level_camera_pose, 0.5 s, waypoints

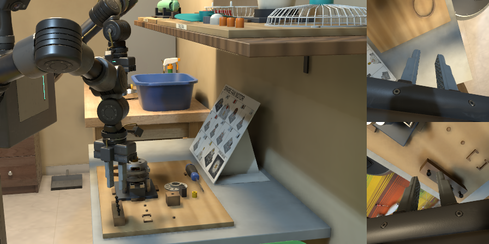R -188 467 1291, 0 100 0, 88 0 -48, 29. L -223 277 1690, 0 100 0, -90 0 44, 27. Base. Camera 558, 0 22 97, 100 1 0
R453617573500600500588500452029 L444569672500600500410500544027 B500500500

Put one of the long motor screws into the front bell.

R453624573500600500588500453029
